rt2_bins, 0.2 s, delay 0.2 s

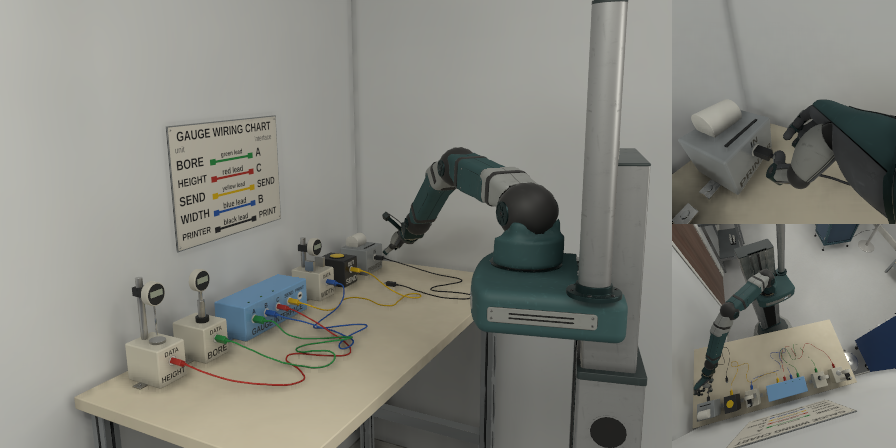R 519 -687 75, 65 -16 -74, -14 -99 9, 12, tips 18 28 106, 17 66 108, 6 44 74. Base. Camera 9 1314 626, 32 -92 -22, -95 -32 -3

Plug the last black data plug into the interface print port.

0 121 129 132 128 128 128 222 128 128 128 128 128 128 128 128 128 128 128 128
